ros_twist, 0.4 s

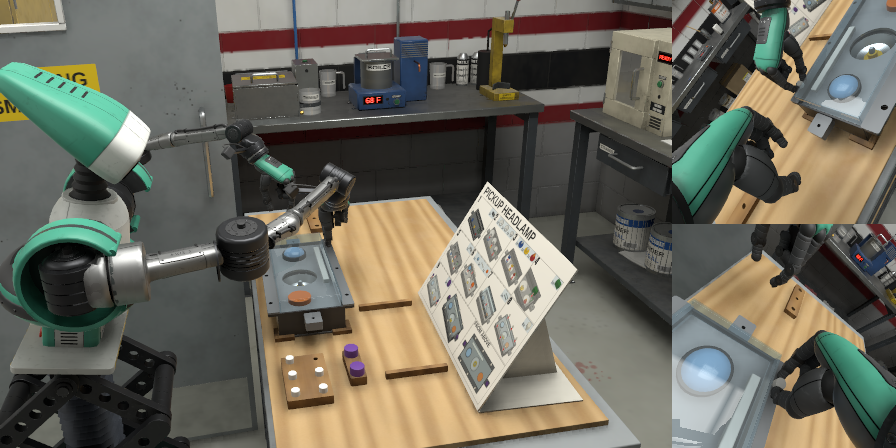R 551 186 95, 0 2 -100, 4 100 1, 3, tips 15 34 124, 16 58 125, 7 45 63, -10 43 56, -22 42 51. L 448 318 137, 1 0 -100, -87 49 -1, 22, tips 15 -21 124, 15 -73 125, 6 -43 74, -10 -40 66, -21 -39 59. Base. Camera 348 -1269 773, 14 91 -40, 99 -17 -3

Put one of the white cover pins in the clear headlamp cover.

right_twist: {linear: {x: 0.001, y: -0.001, z: 0.011}, angular: {x: 0.00, y: 0.00, z: 0.00}}
right_gripper: {position: 0.000}
right_thumb: {thumb_x: -0.003, thumb_y: -0.023, thumb_z: 0.007}
right_index: {index_x: -0.004, index_y: 0.026, index_z: 0.010}
right_middle: {middle_x: 0.000, middle_y: 0.000, middle_z: 0.000}
right_ring: {ring_x: 0.000, ring_y: 0.000, ring_z: 0.000}
right_little: {little_x: 0.000, little_y: 0.000, little_z: 0.000}
left_twist: {linear: {x: 0.000, y: 0.000, z: 0.000}, angular: {x: 0.00, y: 0.00, z: 0.00}}
left_gripper: {position: 0.022}
left_thumb: {thumb_x: 0.000, thumb_y: 0.000, thumb_z: 0.000}
left_index: {index_x: 0.000, index_y: 0.000, index_z: 0.000}
left_middle: {middle_x: 0.000, middle_y: 0.000, middle_z: 0.000}
left_ring: {ring_x: 0.000, ring_y: 0.000, ring_z: 0.000}
left_little: {little_x: 0.000, little_y: 0.000, little_z: 0.000}
cmd_vel: {linear: {x: 0.000, y: 0.000}, angular: {z: 0.000}}
